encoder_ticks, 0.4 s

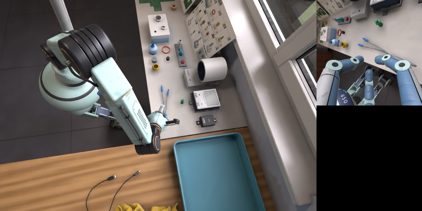R joints 45 36 100 49 73 30, 389 -194 150, 22 69 -69, -20 -66 -72, 28, tips 0 -22 147, 19 11 147, -20 11 146. Torso joints 198. Base. Camera 352 -428 913, 2 33 -94, 100 2 3
2559,2458,3184,2610,2881,2388,28,0,-22,147,19,11,147,-20,11,146,198,0,0,2048

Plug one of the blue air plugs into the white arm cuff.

2434,2530,3161,2619,2836,2356,28,0,-22,146,19,11,147,-20,11,147,198,0,0,2048
